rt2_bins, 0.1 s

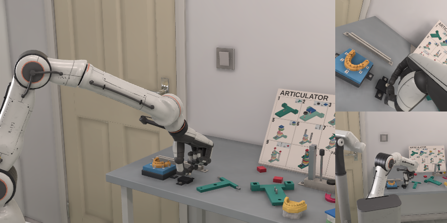R 533 -401 28, 0 0 -100, 98 -21 0, 0, tips 24 53 155, 27 76 156, 10 63 93, -14 59 83, -30 58 75. Base. Camera -1021 -1175 692, 85 47 -25, 47 -88 -2

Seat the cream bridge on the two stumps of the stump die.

0 128 128 130 128 128 128 255 128 128 128 128 128 128 128 128 128 128 128 128 128 128 128 128 128 128
